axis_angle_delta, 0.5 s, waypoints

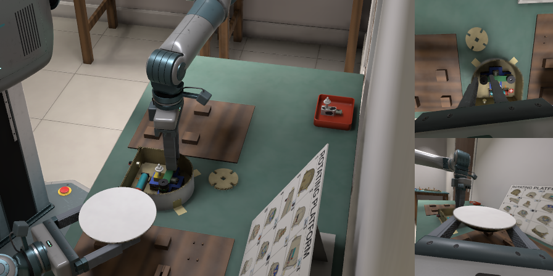R 657 -204 97, 31 95 0, 95 -31 0, 114. L 589 47 55, 1 0 -100, 51 -86 0, 33. Base. Camera 1410 -852 1093, -48 61 -63, 79 61 -2

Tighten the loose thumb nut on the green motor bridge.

right position: 0.0 0.1 0.0; rotation: -0.67 -0.74 -0.01 0.5; gripper: 11.2
left position: 0.0 0.0 0.0; rotation: 0.00 0.00 1.00 74.0
base: 0.0 0.0 0.0
